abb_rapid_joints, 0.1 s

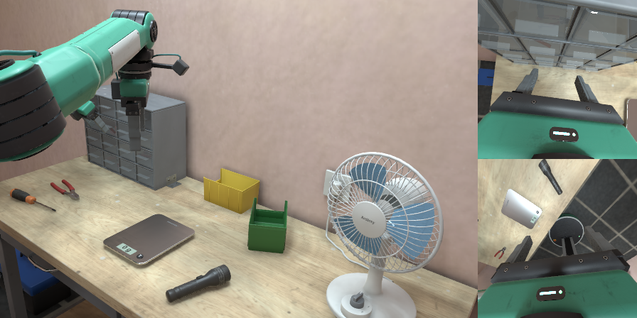R joints 107 10 -87 84 -74 98 -105, 564 49 410, 0 0 -100, 0 -100 0, 110. L joints -25 45 54 118 42 -91 24, 365 708 212, 42 38 -82, 66 -75 -1, 77. Torso joints 767. Camera 644 -815 713, 14 91 -38, 99 -13 4
T_ROB_R: MoveAbsJ [106.9,10.3,-86.5,84.1,-74.0,97.9,-104.6], vmax, fine, tool0;
T_ROB_R: g_MoveTo 110.0;
T_ROB_L: MoveAbsJ [-24.9,45.1,53.7,117.7,41.9,-91.3,24.0], vmax, fine, tool0;
T_ROB_L: g_MoveTo 77.0;
Set_torso [766.8];

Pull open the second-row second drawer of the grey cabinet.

T_ROB_L: MoveAbsJ [-25.6,41.9,54.3,115.5,38.5,-86.0,23.0], vmax, fine, tool0;
